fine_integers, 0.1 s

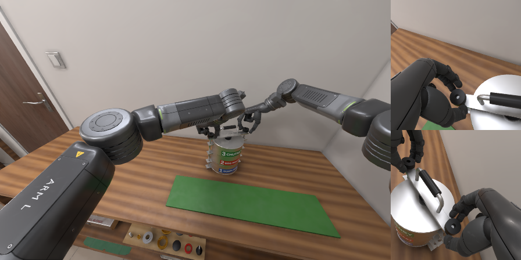R 632 -246 218, -17 17 -97, 70 71 0, 31, tips 15 23 124, 24 70 125, 6 69 125, -10 40 66, -21 39 59. L 593 -76 218, 17 -17 -97, -69 -72 1, 31, tips 15 -24 124, 24 -70 125, 7 -70 126, -10 -40 66, -22 -39 59. Base. Head -1 29. Camera 119 -3 551, 84 -1 -55, -1 -100 0
63237,-24628,21842,-11036,-26926,-1365,3113,1520,2338,12445,2387,6965,12546,613,6937,12479,-991,4015,6624,-2114,3916,5934,59250,-7562,21803,28063,-11288,3431,3124,1491,-2366,12403,2365,-6982,12525,685,-6998,12568,-985,-4000,6577,-2150,-3872,5927,0,0,0,-90,5128

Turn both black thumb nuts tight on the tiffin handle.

63306,-24629,21884,-12441,-26336,-1548,2939,1520,2438,12445,2387,6865,12546,611,6913,12475,-998,3972,6593,-2162,3906,5923,59063,-7419,21867,27344,-12699,3314,2454,1491,-2766,12403,2365,-6482,12525,585,-6498,12468,-989,-3991,6579,-2074,-3858,5855,5,1,1,-93,5128
